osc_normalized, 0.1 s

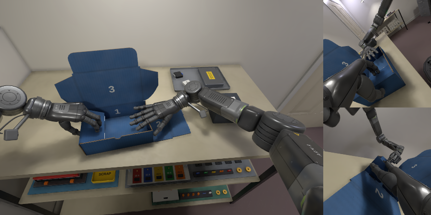R 496 -78 -5, -10 50 -86, -24 83 51, 45, tips 69 88 87, 34 142 97, 5 154 101, -23 146 97, -51 128 75. L 484 154 62, 1 -26 -97, -1 97 -26, 46, tips 15 -17 124, 24 -76 125, 6 -78 125, -10 -40 66, -21 -39 59. Base. Head -13 42. Camera 115 -17 526, 67 -16 -73, -22 -98 2

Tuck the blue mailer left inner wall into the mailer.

[0.000, 0.000, 0.000, 0.000, 0.000, 0.000, 0.35, 0.000, 0.000, 0.000, 0.000, 0.000, 0.000, 0.000, 0.000, 0.000, 0.000, 0.000, 0.000, 0.000, -0.004, 0.008, 0.002, 0.006, -0.019, 0.154, 0.003, -0.001, 0.43, 0.000, 0.000, 0.000, 0.000, 0.000, 0.000, 0.000, 0.000, 0.000, 0.000, -0.003, -0.006, 0.000, 0.000, 0.000, 0.000, 0.000, 0.000, 0.000, 0.000]
